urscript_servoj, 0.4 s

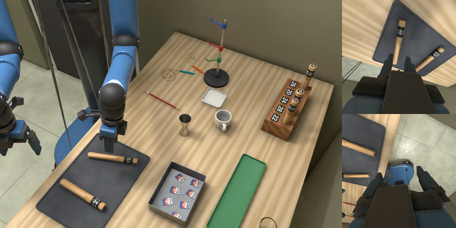R joints -14 18 94 0 -113 14, 522 -102 949, 0 0 -100, 0 -100 0, 94. L joints -2 5 103 9 -104 84, 477 165 903, 6 -15 -99, 98 -19 9, 34. Torso joints 752. Base. Camera 1070 348 1793, -63 2 -78, 3 100 0
servoj([-0.2510, 0.3201, 1.6473, -0.0001, -1.9680, 0.2512]) # right
rq_move(0) # right
servoj([-0.0421, 0.0907, 1.7998, 0.1551, -1.8160, 1.4622]) # left
rq_move(162) # left
set_torso([0.752])
set_base([0.000, 0.000, 0.0000])

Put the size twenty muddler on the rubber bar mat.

servoj([-0.0887, 0.0806, 1.8738, 0.0741, -1.8421, 1.4830]) # left
set_base([0.000, 0.000, -0.0005])
